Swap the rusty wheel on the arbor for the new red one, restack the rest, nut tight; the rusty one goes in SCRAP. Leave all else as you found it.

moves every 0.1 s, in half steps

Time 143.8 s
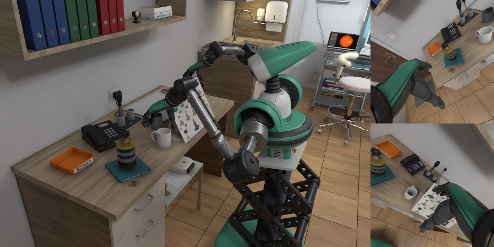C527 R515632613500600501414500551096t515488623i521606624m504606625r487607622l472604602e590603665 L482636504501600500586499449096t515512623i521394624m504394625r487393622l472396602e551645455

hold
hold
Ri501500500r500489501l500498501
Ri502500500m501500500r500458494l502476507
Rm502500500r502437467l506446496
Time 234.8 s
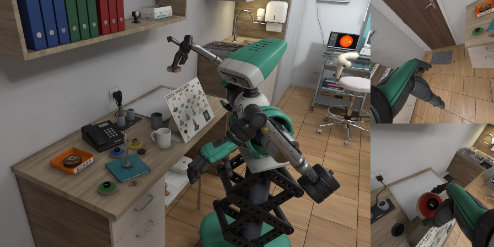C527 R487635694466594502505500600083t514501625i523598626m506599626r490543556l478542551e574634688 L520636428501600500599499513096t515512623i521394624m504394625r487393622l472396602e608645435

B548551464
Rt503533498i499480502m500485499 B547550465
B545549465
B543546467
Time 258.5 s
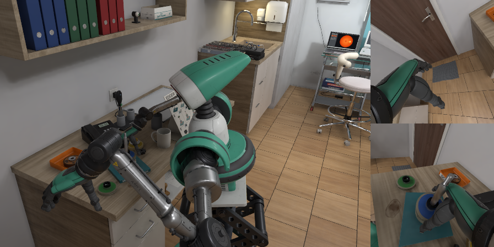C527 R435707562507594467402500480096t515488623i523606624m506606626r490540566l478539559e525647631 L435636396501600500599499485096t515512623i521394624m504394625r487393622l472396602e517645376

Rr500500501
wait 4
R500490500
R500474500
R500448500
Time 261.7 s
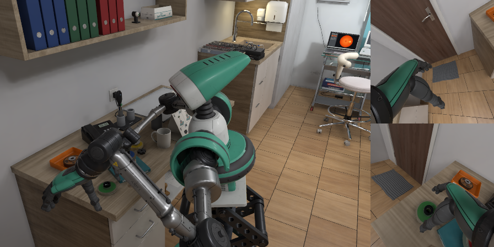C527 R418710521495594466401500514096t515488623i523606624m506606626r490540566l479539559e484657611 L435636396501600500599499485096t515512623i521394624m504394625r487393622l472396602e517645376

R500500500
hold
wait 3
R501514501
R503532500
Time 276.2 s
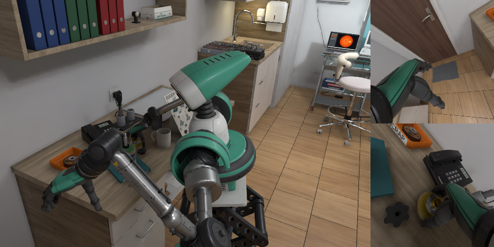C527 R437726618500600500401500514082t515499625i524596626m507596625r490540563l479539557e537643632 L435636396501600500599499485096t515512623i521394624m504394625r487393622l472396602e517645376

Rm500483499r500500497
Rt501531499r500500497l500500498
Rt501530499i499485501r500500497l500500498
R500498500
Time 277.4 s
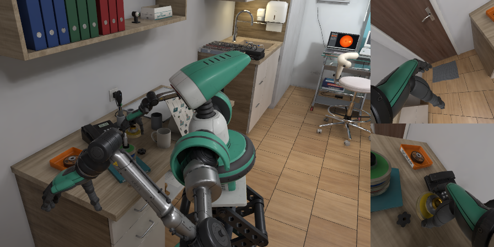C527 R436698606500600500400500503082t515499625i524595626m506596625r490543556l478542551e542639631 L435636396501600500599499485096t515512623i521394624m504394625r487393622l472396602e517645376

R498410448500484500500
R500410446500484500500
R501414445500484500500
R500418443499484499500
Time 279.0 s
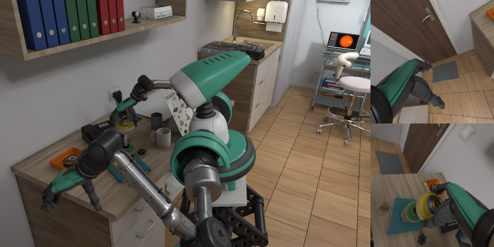C527 R435665562500600500402500480082t515499625i524595626m506596625r490543556l478542551e513640629 L435636396501600500599499485096t515512623i521394624m504394625r487393622l472396602e517644376

R500512500
R499528499
R499536499
R500534500
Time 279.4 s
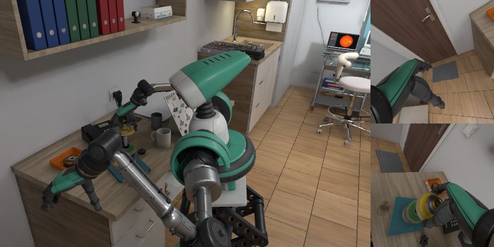C527 R434672562500600500402500480082t515499625i524595626m506596625r490543556l478542551e514641629 L435636396501600500599499485096t515512623i521394624m504394625r487393622l472396602e517644376

R500534500
R501534499
R501536499
R501536501
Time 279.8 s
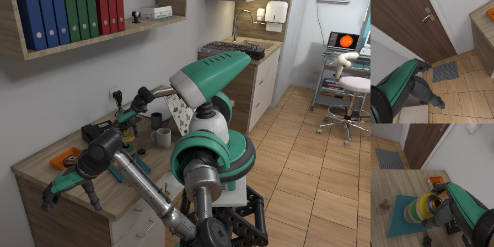C527 R434680562500600500402500480082t515499625i524595626m506596625r490543556l478542551e516643630 L435636396501600500599499485096t515512623i521394624m504394625r487393622l472396602e517644376

R500534500
R501534499
R501532499
R501528501
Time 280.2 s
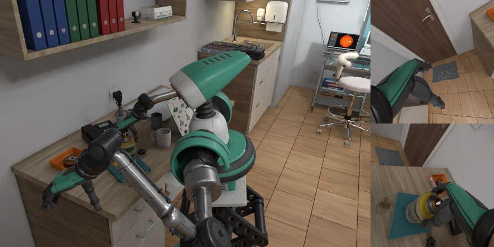C527 R435688562500600500402500480082t515499625i524595626m506596625r490543556l478542551e517645630 L435636396501600500599499485096t515512623i521394624m504394625r487393622l472396602e517644376

R500514500t502528500i498487501
hold
hold
R500500500t501521501i499490501m501489500
Rt500507501i500497501m500496500
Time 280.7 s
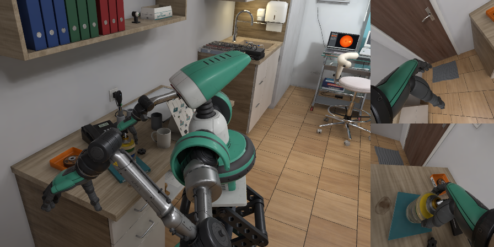C527 R434690562500600500402500480084t516497625i523596626m506596625r490543556l478542551e517646630 L435636396501600500599499485096t515512623i521394624m504394625r487393622l472396602e517644376

Rt500499500i500501500m500501500
Rt500499500i500501500m500501500
Rt500499500i500502500m500502500
Rt500499500i500502500m500502500
Rt500496500i500504500m500505500r500499501l500499501
Ri500504500l500500503
Rt500497500r500498506l501498505
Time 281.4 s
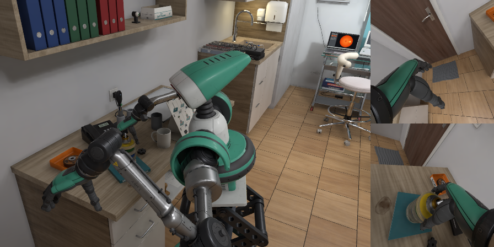C527 R434690562500600500402500480096t515492624i523603625m506602625r490542557l478541553e517646630 L435636396501600500599499485096t515512623i521394624m504394625r487393622l472396602e517644376

Rr500499504l501499503
Rr500498506l501498505
Rr500499505l501499503
R501496501
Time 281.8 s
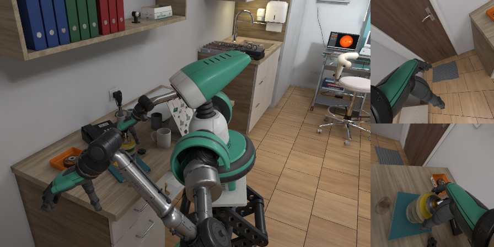C527 R434690562500600500402500480096t516491624i523602625m506603625r490540564l479539558e517646630 L435636396501600500599499485096t515512623i521394624m504394625r487393622l472396602e517644376

R501482501l500500501
R500470503r500500501l500500501
R498468518
R494474538500504500500
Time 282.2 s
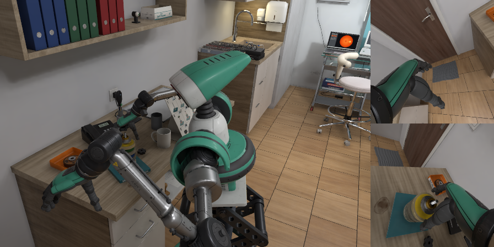C527 R434684565500600500402500481096t516491624i523602625m506603625r490540566l479539559e518645630 L435636396501600500599499485096t515512623i521394624m504394625r487393622l472396602e517644376

R496496555500510500500
R504524567500514500500
R518548570500516500500
R530564568500520500500
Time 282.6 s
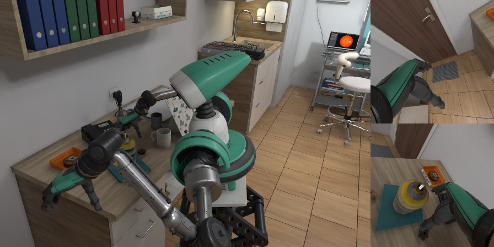C527 R436691579500600500400500491096t516491624i523602625m506603625r490540566l479539559e528643632 L435636396501600500599499485096t515512623i521394624m504394625r487393622l472396602e517644376

R534570567500522500500
R534572567500522500500
R533570565500522500500
R531564561500520500500
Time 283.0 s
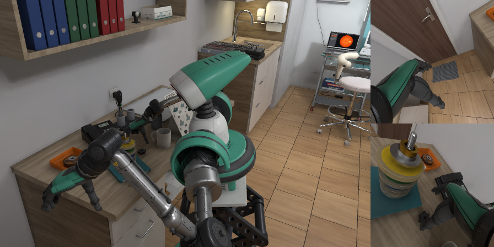C527 R444706593500600500400500508096t516491624i523602625m506603625r490540566l479539559e541639631 L435636396501600500599499485096t515512623i521394624m504394625r487393622l472396602e517644376

R525548545500516500500
R516532529500510500500
R508516514500506500500
R503506506
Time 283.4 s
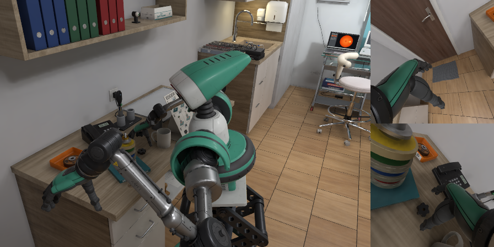C527 R447712599500600499401500515096t516491624i523602625m506603625r490540566l479539559e545638631 L435636396501600500599499485096t515512623i521394624m504394625r487393622l472396602e517644376

hold
R500498500
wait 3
R500508500t499507500i500496500m500494500
R501516499t499512500i500491500m500489500
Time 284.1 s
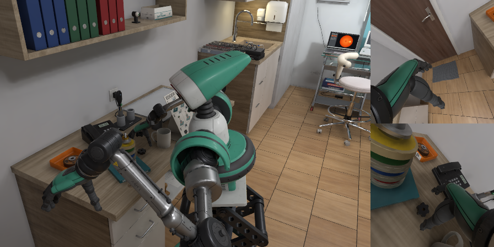C527 R447713599500600500401500515093t515493624i523601626m506601625r490540566l479539559e545638631 L435636396501600500599499485096t515512623i521394624m504394625r487393622l472396602e517644376

R503520497t500512500i501492499m500488500
R501520499t500511500i501495498m500488500
R501522499t500506500i500493499m500495500
R501524499t500505500i500495500m500495500
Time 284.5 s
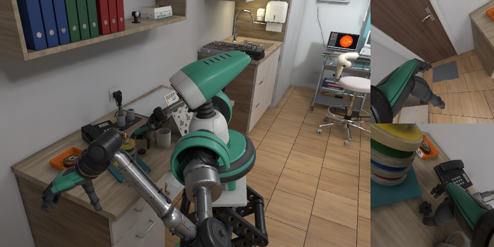C527 R447718599500600500401500515066t515508624i524590625m506587625r490540566l479539559e543639631 L435636396501600500599499485096t515512623i521394624m504394625r487393622l472396602e517644376

R501522499i500494500
R500520500t500503500i500499500m500498500
R500518500t500509499i500496500m500496499r500500498l500500499
R500516500t500501500i500498500m500499500r500500501l501500500
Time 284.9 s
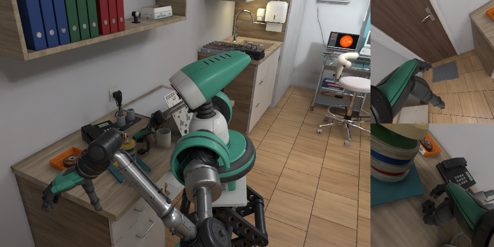C527 R447722598500600500401500515056t515513624i524585625m506583625r490540565l478539559e542640631 L435636396501600500599499485096t515512623i521394624m504394625r487393622l472396602e517644376

R500510500t500498500r500500501
Rl500500501
hold
hold
Rt500506500i500494500m500494500
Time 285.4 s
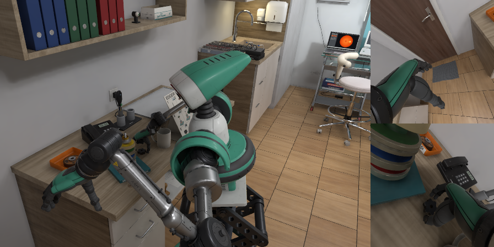C527 R447724598500600500401500515057t515511624i524583625m506583625r490540566l478539560e541641631 L435636396501600500599499485096t515512623i521394624m504394625r487393622l472396602e517644376

Rt500512500i500489500m500489500
Rt500512500i500488500m500488500
Rt500503500i500499500m500499500
Rt501512498i499495499m500495498r500500498l501500498
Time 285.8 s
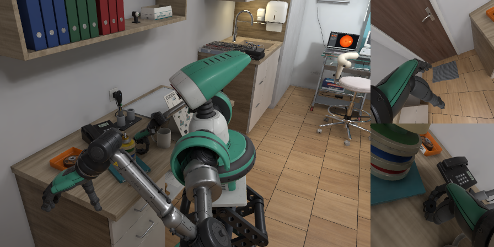C527 R447724598500600500401500515038t515520624i524574625m506574625r490540566l478539560e541641631 L435636396501600500599499485096t515512623i521394624m504394625r487393622l472396602e517644376

Rt502525493i499489497m500489496r500500497
Rt503530490i499484496m500485495r500500497l501500497
Rt502528491r500500497
Rt502528491i498484496m500484495r500500497l501500497
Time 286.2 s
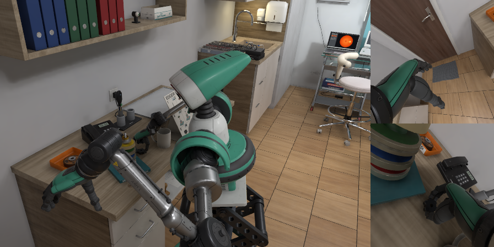C527 R447724598500600500401500515033t515524624i524573625m506573625r490540562l479539556e541641631 L435636396501600500599499485096t515512623i521394624m504394625r487393622l472396602e517644376

Rt502526492i498485497m499485496r500500497
Rt502524492i498486497m499487496r500500497l500500498
Rt502522494i499488498m499488497r500501497l500500498
R500490500t502520495i499489498m500490497l500501498
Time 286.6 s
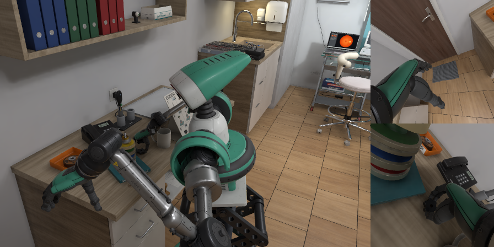C527 R447723598500600500401500515034t515523624i524572625m506572625r490540559l479539553e541641631 L435636396501600500599499485096t515512623i521394624m504394625r487393622l472396602e517644376

R500472500t501518495i499490498r500501498l500501498
R499450496t501517496i499491498m500491497r500501498
R496428487t501516496i499492498m500492497l500501499
R491412473t501515496r500501499
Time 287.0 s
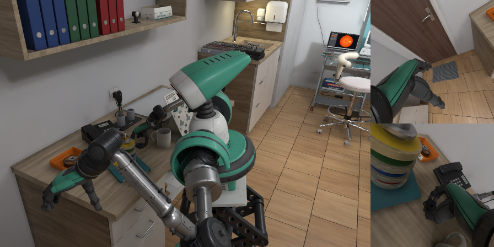C527 R446711596499600500401500515034t515523624i524572625m506572625r490541557l478541552e544638631 L435636396501600500599499485096t515512623i521394624m504394625r487393622l472396602e517644376

R485408460m500492498r499501499l500501499
R482408451501502499500t501517496r499502499l500501499
R481408450t502520495i499490498m499490497
R481410450t502521495
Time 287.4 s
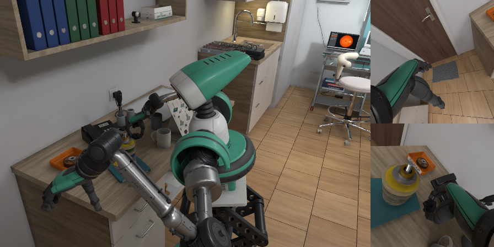C527 R442691586500600500401499516034t515523624i524572625m506572625r490543556l478542551e539639632 L435636396501600500599499485096t515512623i521394624m504394625r487393622l472396602e517644376

R481408450499502499500
R481408450e429504500
R479410451e425494495
R478422447
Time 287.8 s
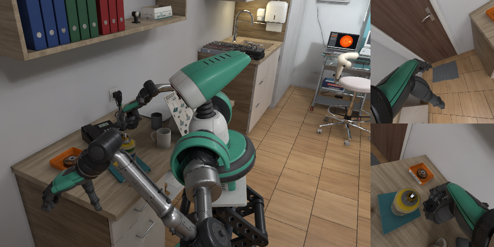C527 R438671575500600500401500517034t515523624i524572625m506572625r490543556l478542551e524640631 L435636396501600500599499485096t515512623i521394624m504394625r487393622l472396602e517645376

R476442438500502500500t502519495
R476464441
R479484451
R487496468
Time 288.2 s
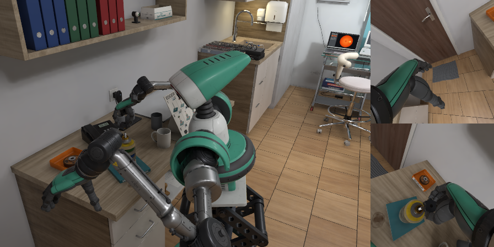C527 R433664563500600500402500518034t516523624i524572625m506572625r490543556l478542551e507640627 L435636396501600500599499485096t515512623i521394624m504394625r487393622l472396602e517644376

hold
hold
hold
hold
hold
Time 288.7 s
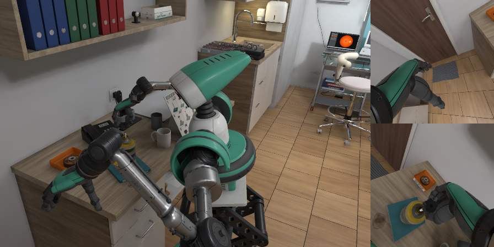C527 R433665563500600500402500518034t516523624i524572625m506572625r490543556l478542551e505640626 L435636396501600500599499485096t515512623i521394624m504394625r487393622l472396602e517644376

R503512497
R504526496
R504528496t500519495i499491498m500491497
R503522497
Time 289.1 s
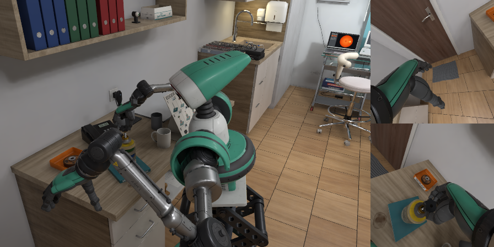C527 R434669562500600500402500518034t515523624i524572625m506572625r490543556l478542551e506642626 L435636396501600500599499485096t515512623i521394624m504394625r487393622l472396602e517644376

R501518499
R500516500
hold
R500502500
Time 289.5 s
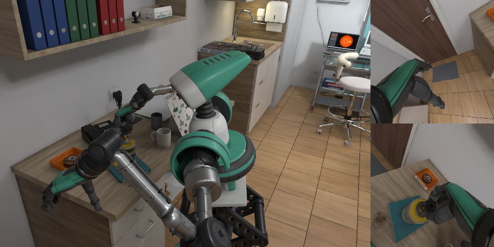C527 R434672562500600500402500518034t515523624i524572625m506572625r490543556l478542551e506643627 L435636396501600500599499485096t515512623i521394624m504394625r487393622l472396602e517644376

hold
hold
R500504500
R500508500
R500510500
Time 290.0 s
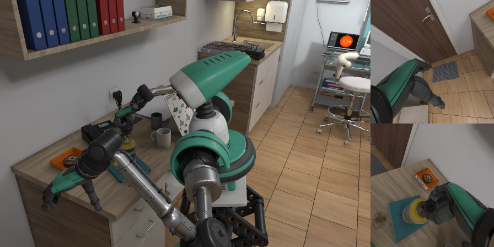C527 R434674562500600500402500518034t515523624i524572625m506572625r490543556l478542551e507643627 L435636396501600500599499485096t515512623i521394624m504394625r487393622l472396602e517644376

R500508500500504500500
R500504500500516500500t503519495
R500504500500530500500
R500504500501536499500
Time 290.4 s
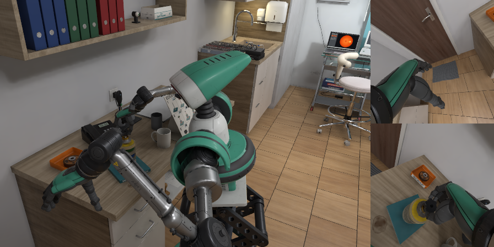C527 R434674562499600500405499533034t514523624i524572625m506572625r490543556l478542551e504643626 L435636396501600500599499485096t515512623i521394624m504394625r487393622l472396602e517644376

R501504499501536499500
R501504499499538499500t503520495i499490498m500490497
R501504499499538499500
R501504499501538499500e464486479
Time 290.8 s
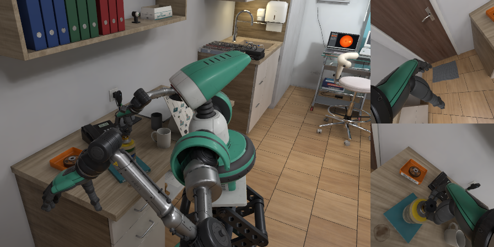C527 R434674562499600500418500557034t514523624i524572625m506572625r490543556l478542551e496644622 L435636396501600500599499485096t515512623i521394624m504394625r487393622l472396602e517644376

R503504497501538499500e467476482
R503504497500536497500e470476482
R503504497500534497500e472480482
R503504497500522500500
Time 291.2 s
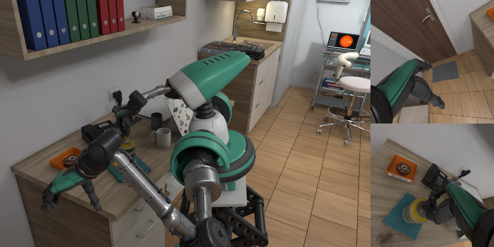C527 R434674562499600500435499576034t514523624i524572625m507572625r490543556l478542551e490639618 L435636396501600500599499485096t515512623i521394624m504394625r487393622l472396602e517645376

hold
hold
R503504497500500497500
Rt504519495
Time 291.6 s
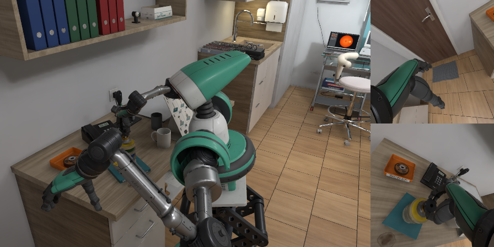C527 R434674562499600500436499577034t515523624i524572625m507572625r490543556l478542551e490638617 L435636396501600500599499485096t515512623i521394624m504394625r487393622l472396602e517645376

R502504496t503515497i499492499m499492498
R500506497t501505499i499497499m500497499e500494500
R497508497499500499500t500499500i500501500m500501500e500490500
R497508500t500499500i500501500e503492503
